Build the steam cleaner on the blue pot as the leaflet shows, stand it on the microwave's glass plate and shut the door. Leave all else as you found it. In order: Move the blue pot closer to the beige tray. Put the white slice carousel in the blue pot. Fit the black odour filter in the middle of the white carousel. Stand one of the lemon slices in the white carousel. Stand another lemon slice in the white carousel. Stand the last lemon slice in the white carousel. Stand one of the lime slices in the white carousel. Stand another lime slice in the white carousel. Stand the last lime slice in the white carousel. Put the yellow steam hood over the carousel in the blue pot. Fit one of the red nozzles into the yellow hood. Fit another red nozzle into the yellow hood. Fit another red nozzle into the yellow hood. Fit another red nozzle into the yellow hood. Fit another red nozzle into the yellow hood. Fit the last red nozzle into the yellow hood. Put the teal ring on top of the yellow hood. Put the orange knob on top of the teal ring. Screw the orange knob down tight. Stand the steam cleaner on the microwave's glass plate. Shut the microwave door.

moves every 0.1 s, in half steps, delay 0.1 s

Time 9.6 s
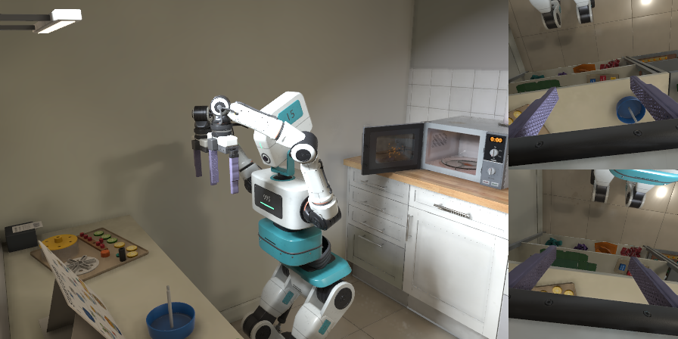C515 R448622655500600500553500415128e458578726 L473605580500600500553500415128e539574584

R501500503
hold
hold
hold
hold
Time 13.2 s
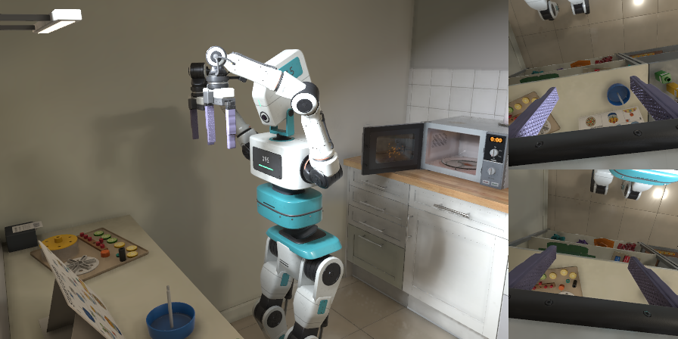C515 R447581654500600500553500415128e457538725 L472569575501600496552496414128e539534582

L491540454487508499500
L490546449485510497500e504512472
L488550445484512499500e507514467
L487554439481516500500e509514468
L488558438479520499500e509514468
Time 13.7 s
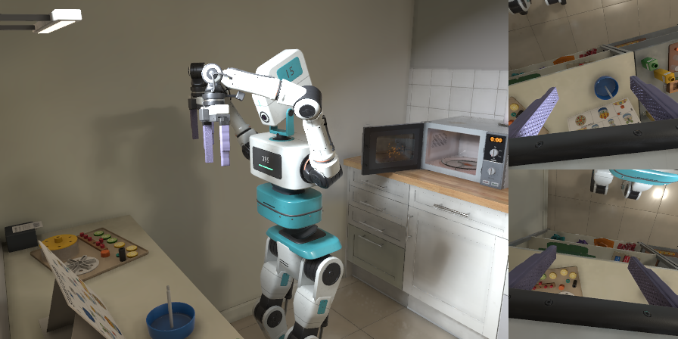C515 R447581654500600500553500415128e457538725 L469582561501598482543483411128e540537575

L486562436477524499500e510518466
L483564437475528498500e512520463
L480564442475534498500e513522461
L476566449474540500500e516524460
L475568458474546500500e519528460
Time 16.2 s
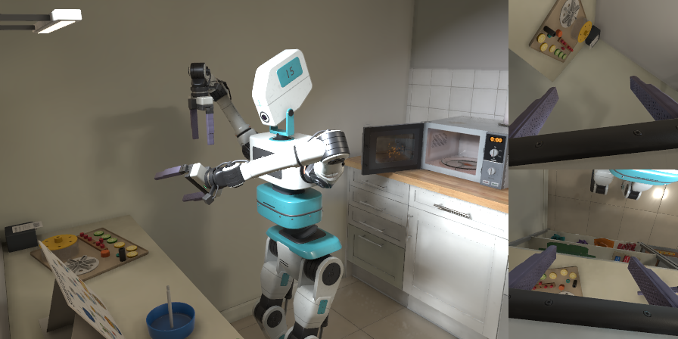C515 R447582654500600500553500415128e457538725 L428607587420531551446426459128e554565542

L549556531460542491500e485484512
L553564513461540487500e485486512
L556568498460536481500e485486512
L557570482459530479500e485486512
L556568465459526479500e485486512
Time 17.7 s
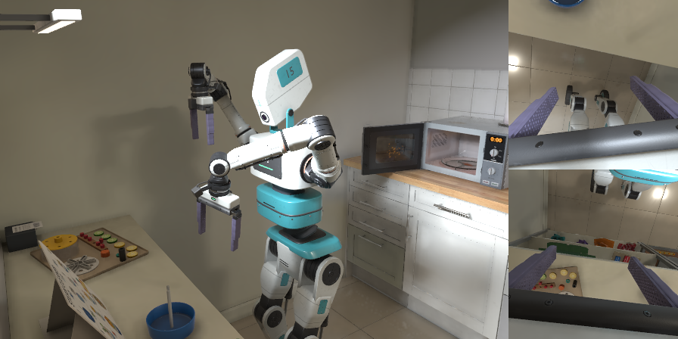C515 R447581654500600500553500415128e457538725 L468643558493599513421486560128e545556550

L518498461482500491500e494496506
L514498471488500492500
L509498479492500495500
L505500489
hold
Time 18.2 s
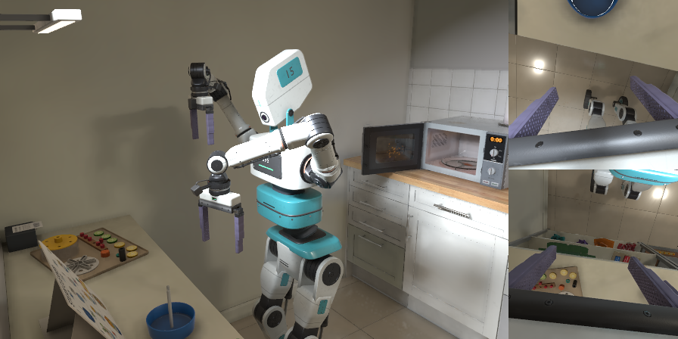C515 R447581654500600500553500415128e457538725 L471643550500600500421500561128e544555552

L500500500
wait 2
B500500499
B505500491
B513500476
L494502501 B523499460
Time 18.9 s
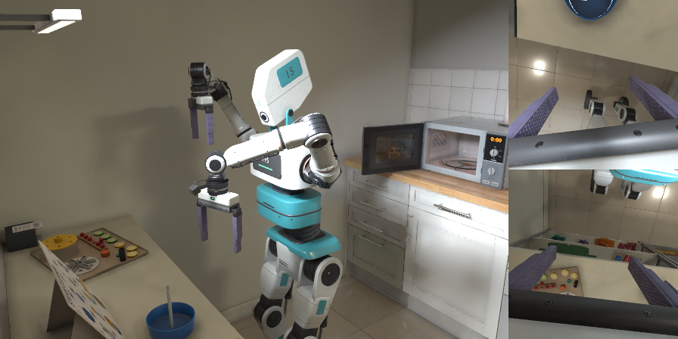C515 R447581655500600500552500414128e457538725 L468642550499600500422499562128e542554551

R494502501 B530498448
B535498439
B537498434
B537498435
B534498441
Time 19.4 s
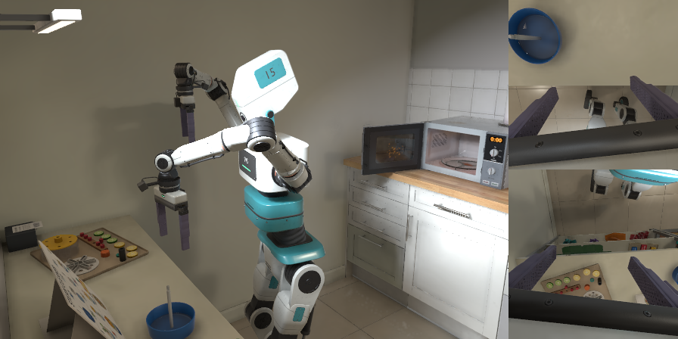C515 R429581668500600500531500405128e455538734 L428643561500600501437500578128e503554546

B528499451
R502500501 B520499464
L503498499499500502500 B510500480
L504498498 B504500497
R504498498 B504500512
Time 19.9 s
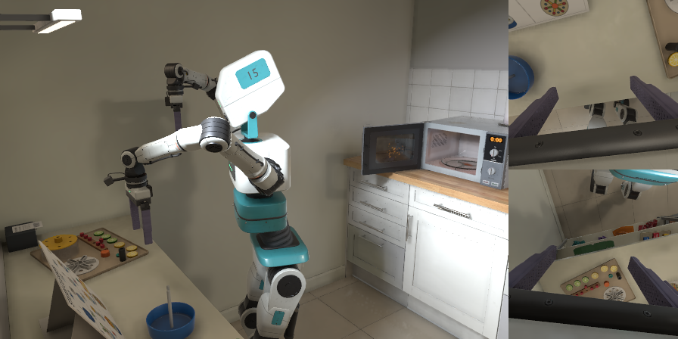C515 R420582679500600500518500402128e455538741 L403643573500600500449500586128e471554548

B509500526
L499502497 B515500539
R495502497 B520501551
B524501560
R500500496 B526502566
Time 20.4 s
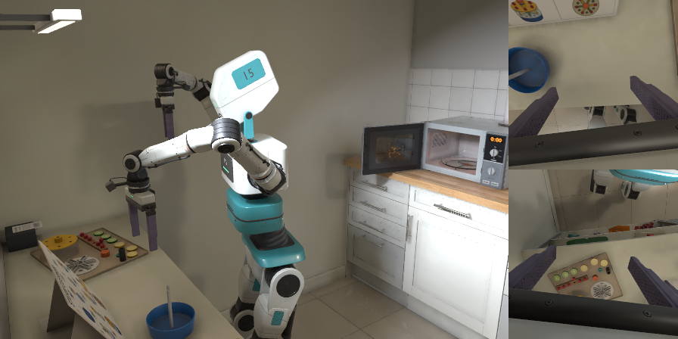C515 R411581664500600500531500405128e440538732 L409643556500600500437500578128e479554542

B528502570
L501500498 B528502572
B527502571
B525502566
B523501559
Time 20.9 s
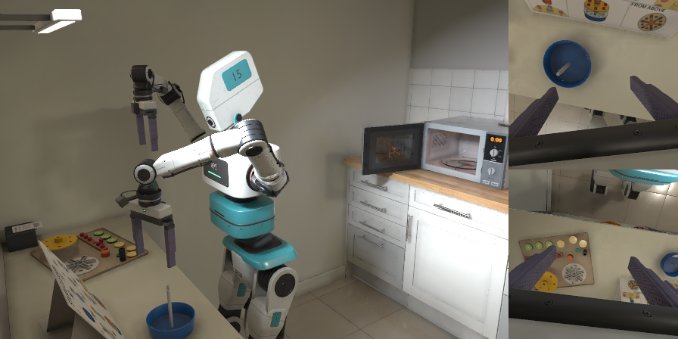C515 R398582631500600500556500417128e408538705 L426643527500600500419500558128e496554533

B519501549
R501500503 L499500502 B515500538
B510500525
L498500503 B504500511
R500500504
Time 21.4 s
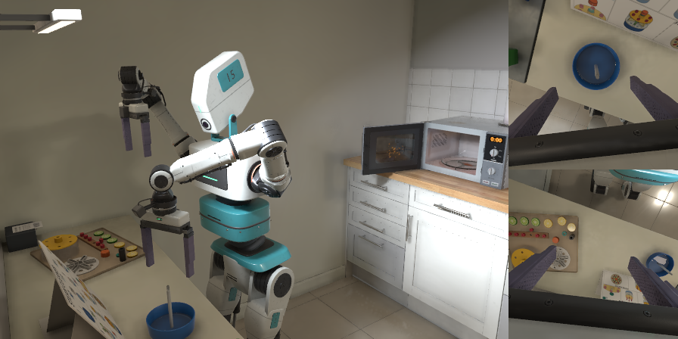C515 R395582612500600501568500426128e392538684 L438643514500600500411500545128e508554529

hold
hold
hold
R487514501500512500460 L498504499500500500460
R472528503500528500460e480514509 L497508501500500500460e499512490
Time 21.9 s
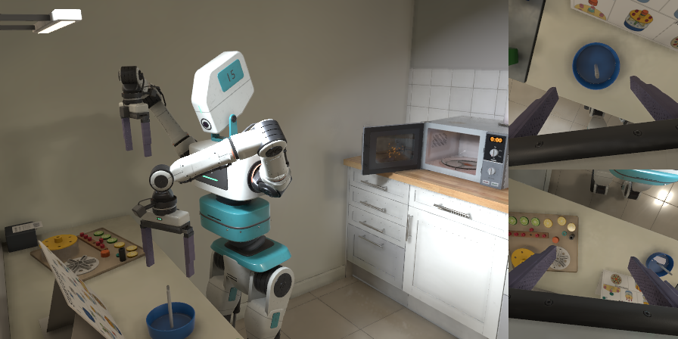C515 R395582613500600500567500426128e391538684 L437643514500600500411500546128e508554530

R454544506500546500460e469522511 L494516501500500500460e500518486
R441558507500558500500e463530514 L494520498e496518488
R436564507500562500500e463532517 L494520498500500500460e495518490
R435564508500564500460e463534514 L494520501500500500460e496518488
R436562507500564500460e465534513 L494520501500500500460e493518488
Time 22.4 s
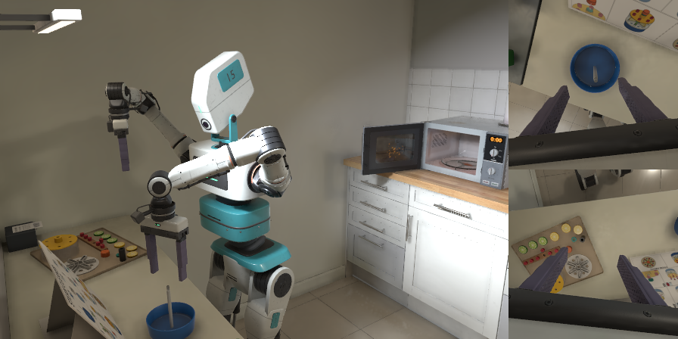C515 R380596615500600500523500403088e383545687 L436648514500600500411500545082e507558527

R436564507500562500460e466538512 L494520498500500500460e495518490
R436564507499562502460e466538512 L494516498500500500473e497516491
R436566507499564502472e472534510 L497512501e498514492
R438568508500564500500e471538508
R438572508500562500500e471540508 L500502500
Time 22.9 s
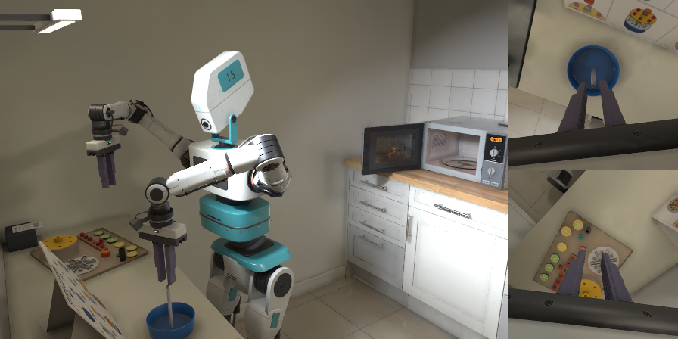C515 R362615617500600500462500407028e374555690 L435652514500600500411500546022e506563524

R436576507499562502500e470546507
R438578508499562502500e467552503
R438578508500562500500e471550501
R436578507500562500500e475548498
R438580508499562502500e478546498
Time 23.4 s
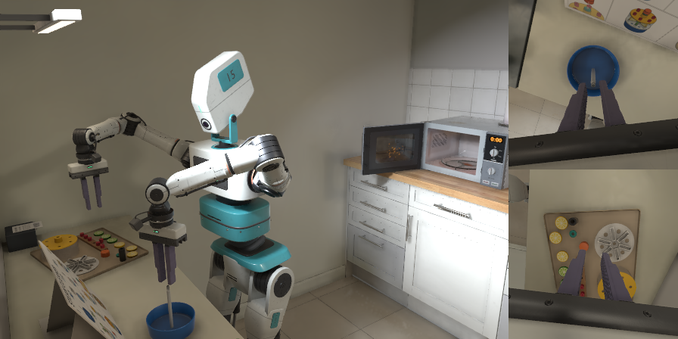C515 R345636619501600500416501445028e365568691 L435652514500600500411500546022e506563524

R441580507499560502500
R446580506499554502500e482540491
R452580505501546503500e482546491
R465582503499534502500e485542490
R477582502500522500500e491532492
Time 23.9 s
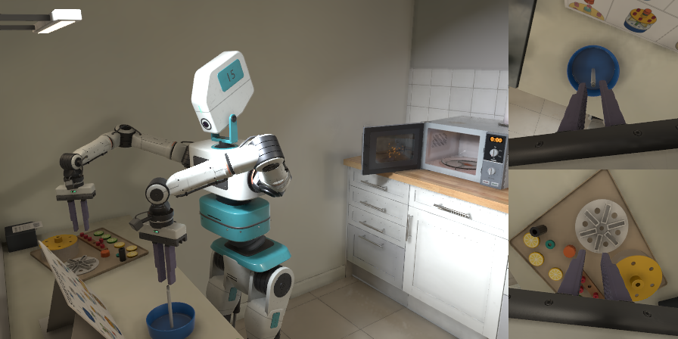C515 R330659620500600500400500493028e360580689 L435652514500600500411500546022e506563524

R489582502500512500500e492528490
R496580500
R500566500
R501544498e494532501
R501522498
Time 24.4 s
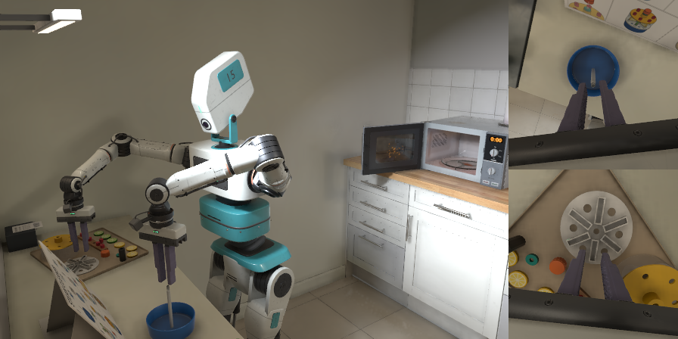C515 R328680621501600500400501501028e357589686 L435652514500600500411500546022e506563524

hold
hold
hold
hold
L500504500
L500508500e504512491
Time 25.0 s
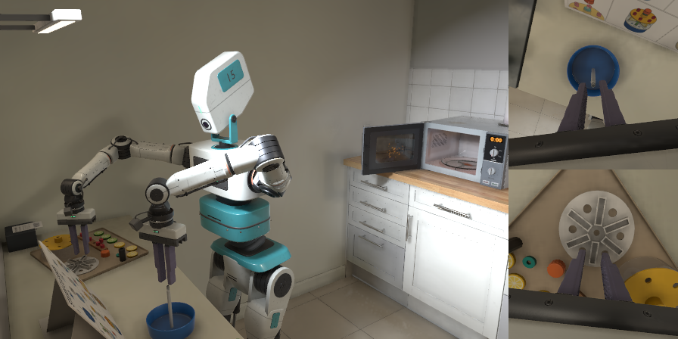C515 R328681620500600500400500501028e357592686 L435652514500600500411500546022e506563524

L502516501e504520486
L500520500e502520489
L500522500e501520491
L500520500e501518491
L500516500e501516491
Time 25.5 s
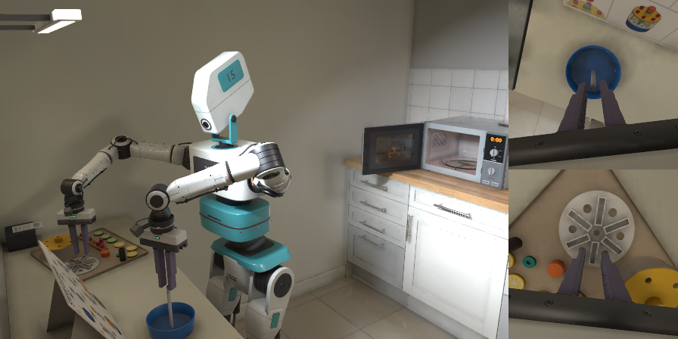C515 R328681620500600500400500501028e357592686 L435657515500600500411500546022e506568521

L500512500e503514492
hold
hold
hold
L500500500500500500494
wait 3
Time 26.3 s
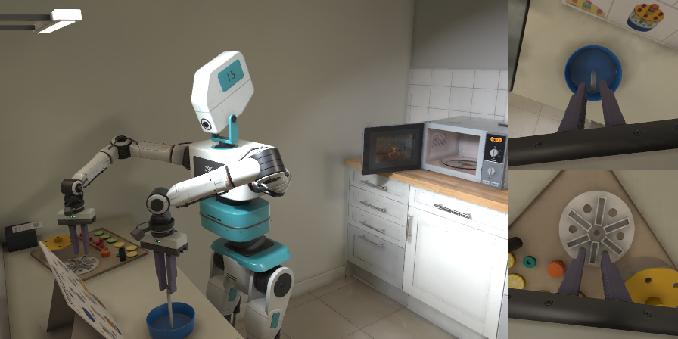C515 R328681620500600500400500501028e357591686 L435659515500600500411500546022e507570520

hold
L500500500500500500494
hold
L500500500500500500497
hold
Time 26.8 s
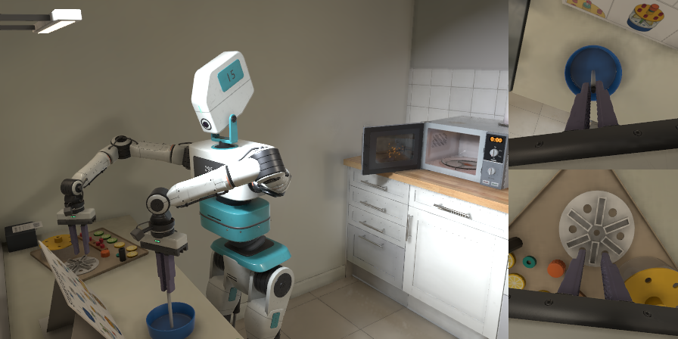C515 R328681620500600500400500501028e357591686 L435659515500600500411500546010e507570520

L500500500500500500497
hold
hold
L500496500
L500486500e507504497
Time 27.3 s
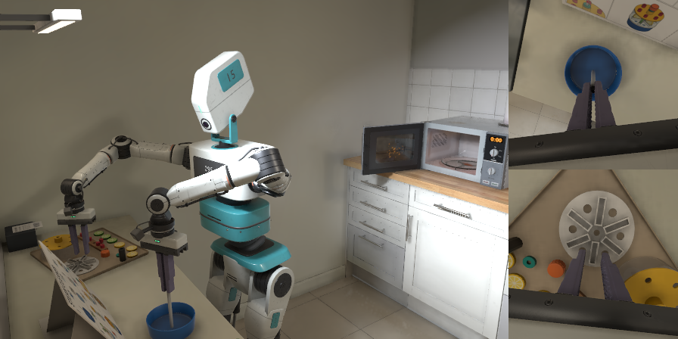C515 R328681620500600500400500501028e357591686 L435659515500600500411500546007e507570520

L498476503e508508495
L494472510e503502499
L485474526
L477482547
L470492562
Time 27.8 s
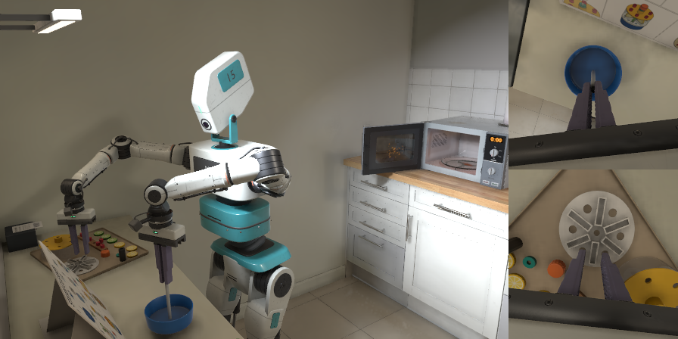C515 R328681620500600500400500501028e357592686 L433653519500600500411500546007e507571520

L467498567
L467500567
L468498568
L467498569502500501500
L467498569
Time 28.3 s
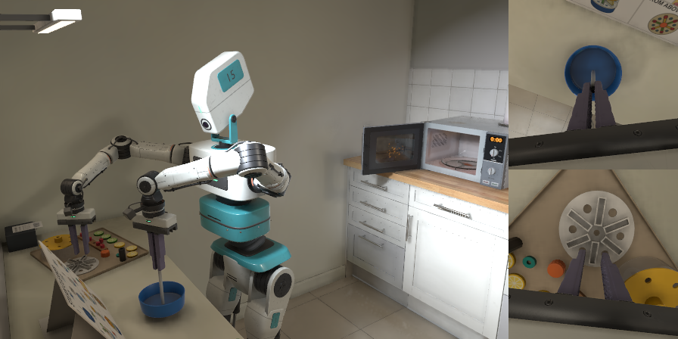C515 R328681620500600500400500501028e357591686 L424653537500600500411500546007e496567523

L466498568e452484526
L466498568
L466498568
L468498568
L468498568
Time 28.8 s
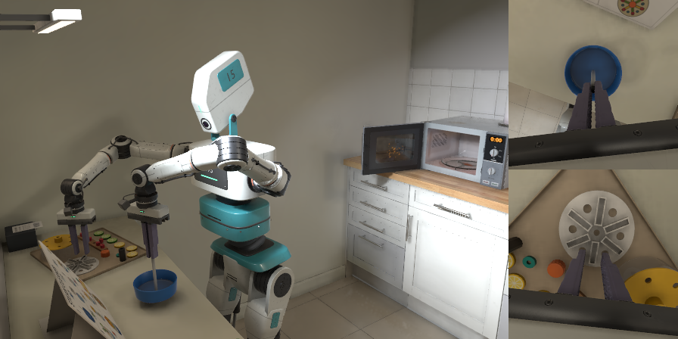C515 R328681620500600500400500501028e357591686 L414653556500600500411500546007e483564530

L467498569
L467500567
L468500565
L473504554
L482512536
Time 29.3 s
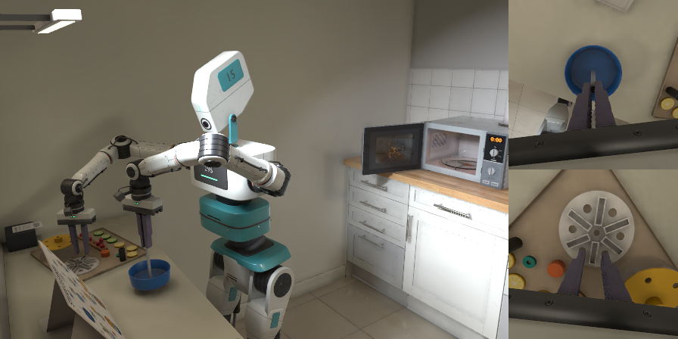C515 R328681620500600500400500501028e357591686 L405653575500600500411500546007e470564540

L490518520
R500500500 L497522508
L502520501
L501514498
hold
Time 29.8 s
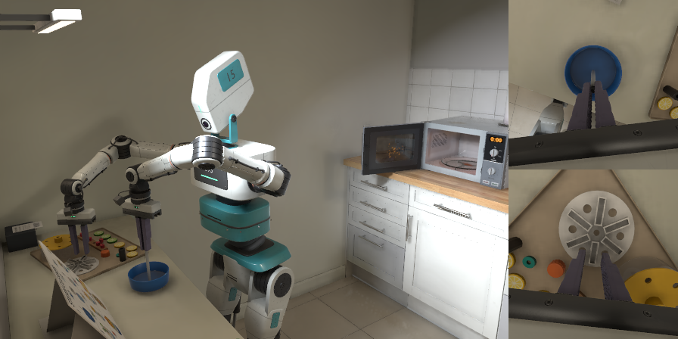C515 R328681620500600500400500501028e357591686 L403659578500600500411500546007e465566543

L500500500
L500500500
hold
hold
R501508503 L500502500500500500515
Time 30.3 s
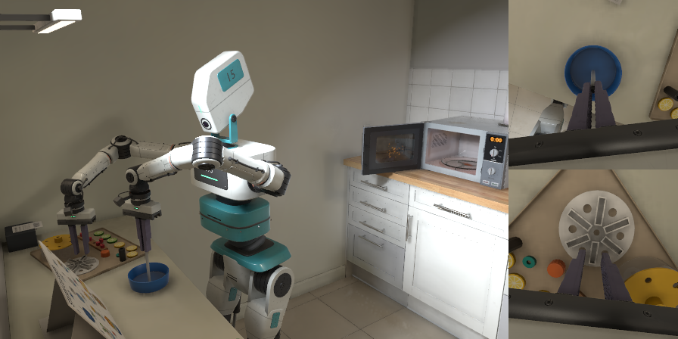C515 R328681620500600500400500501028e357591686 L403659578500600500411500546007e465566543

R498518506
R498524506
R499526502
R500522500
R500516500 L500500500
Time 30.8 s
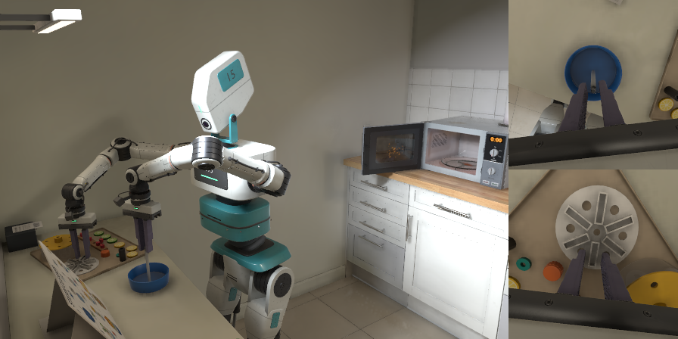C515 R328687621500600500400500501028e357593686 L403659578500600500411500546022e464566543

hold
L500496500
L500484500
L500472500
L500466500
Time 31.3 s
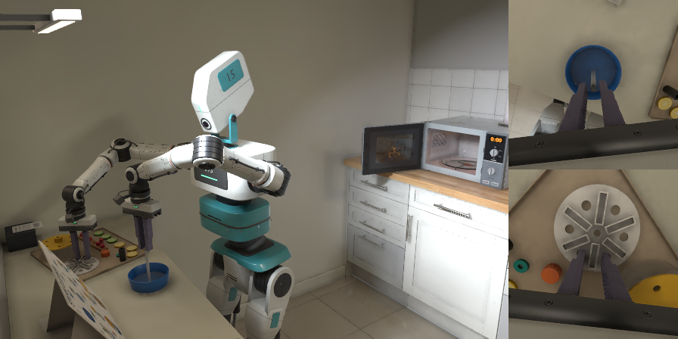C515 R328688621500600500400500501028e356594686 L403657578500600500411500546022e465566543

L500468500
L500480500
hold
hold
R500500500500500500496
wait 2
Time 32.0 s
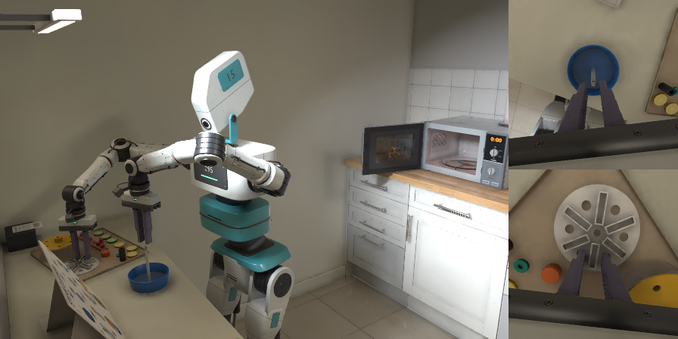C515 R328688621500600500400500501028e356594686 L403651578500600500411500546022e467563543

hold
R500500500500500500496
hold
R500500500500500500496
hold
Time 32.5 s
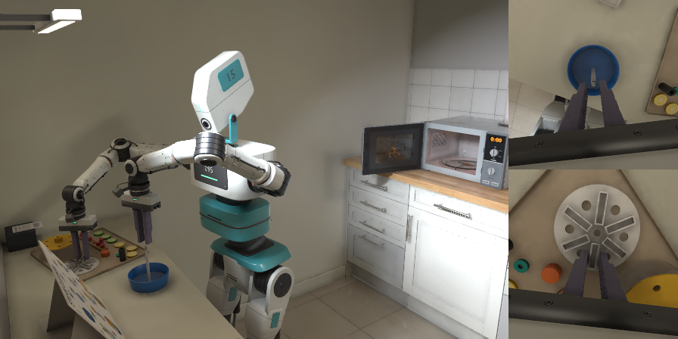C515 R328688621500600500400500501020e356594686 L403652578500600500411500546022e467563543

R500500500500500500496
hold
R500500500500500500496
hold
R500498500 L501498498
R500484500 L513494487504504505500
R501468498 L530490472508508510500e555490459
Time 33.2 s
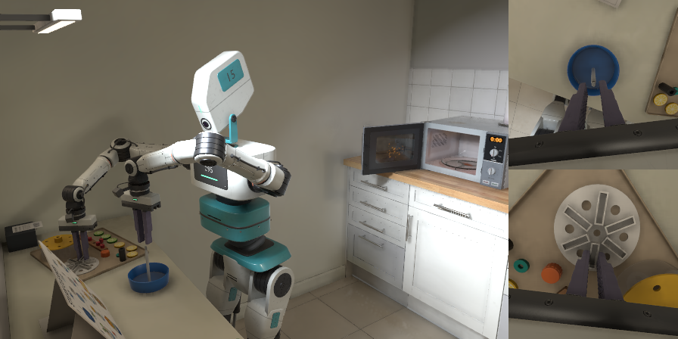C515 R328688622500600500400500501014e356594686 L403651578500600500411500546022e467563543

R514448493500498500500 L550484456512512515500
R529436488500496500500 L562480445516516520500
R552438474500496500500 L568476439516518522500
R575446465500494500500 L569476437516518520500
R584450461500492500500 L569476437516518520500
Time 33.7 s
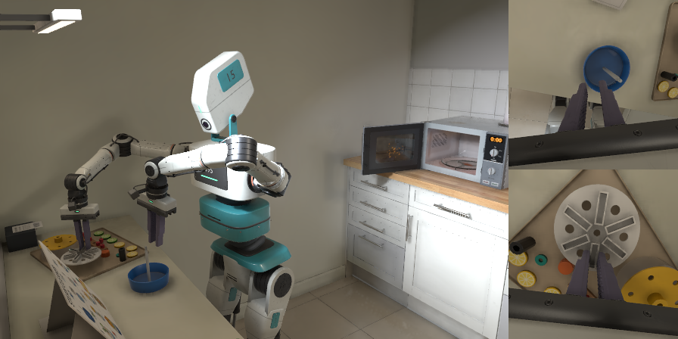C515 R334675618500600500400500499014e358589688 L417647566485598513419480555022e494565526

R587450461500492500500e506466480 L570478438516518520500
R588452459501492498500e507464471 L572476437516518520500
R588452459499492497500e507468467 L568476439516516520500
R587450461499492497500e508468465 L555482452514514516500
R587450461500492500500e510466462 L538488467508510510500
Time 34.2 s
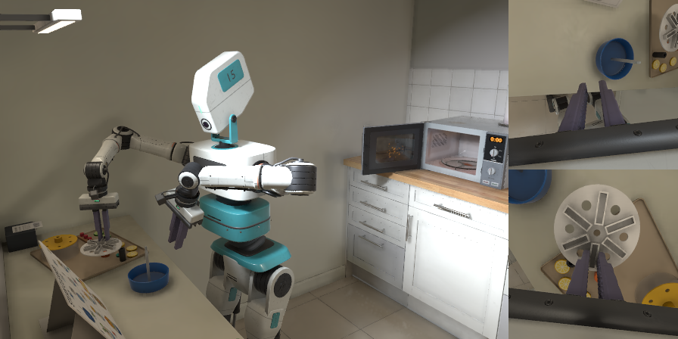C515 R358661607500600500400500491014e359580681 L436640549469590531436456563022e532581517

R587456461500492500500e512468455 L518494483504504505500
R588460459499492497500e515470450
R589468457499492497500e518472445
R592480457498492499500e520476439
R594490458498492499500e523480434
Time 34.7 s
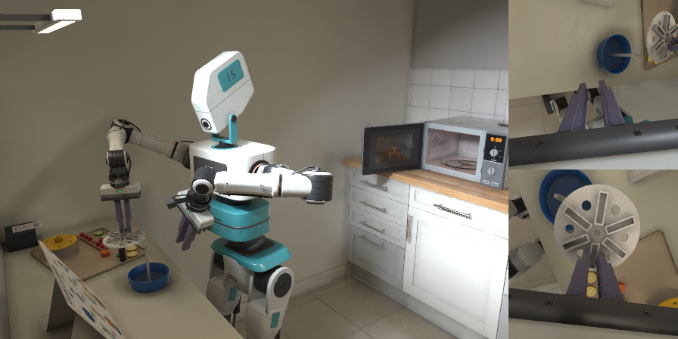C515 R383649596500600500401500483014e363571668 L441638544466586537441450563022e540586518

R587500461498492499500e524486437
R552510474498494499500 L500500500
R520518491
R503514499
hold
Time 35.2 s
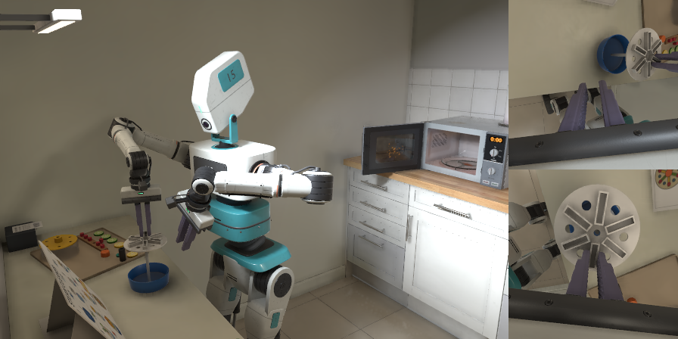C515 R401650588500600500403500478014e368568655 L441638544466586537441450563022e540586518

hold
hold
R497502501
R496508500
R497516501
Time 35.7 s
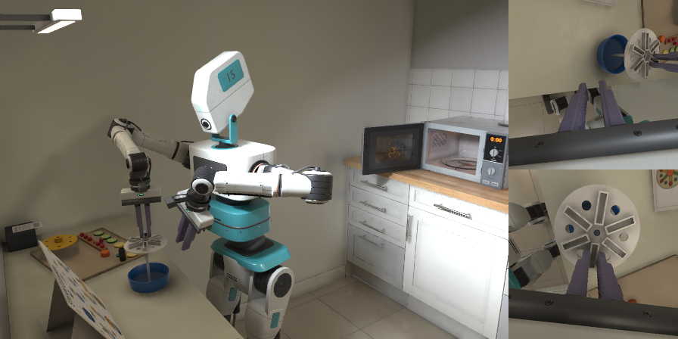C515 R401651589500600500402500478014e368569655 L441638544466586537441450563022e540586518

R497522501
R500536500
R500548500
R500556500
R500558500
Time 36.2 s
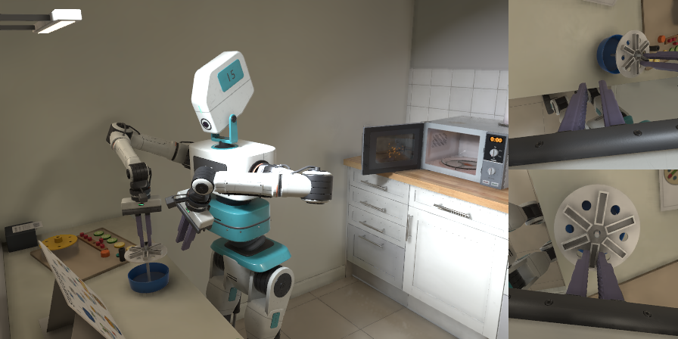C515 R400661589500600500402500478014e367573653 L441638544466587537441450563022e540586518

R500558500
R501554498e499520483
R500544500
R500532500
R500522500
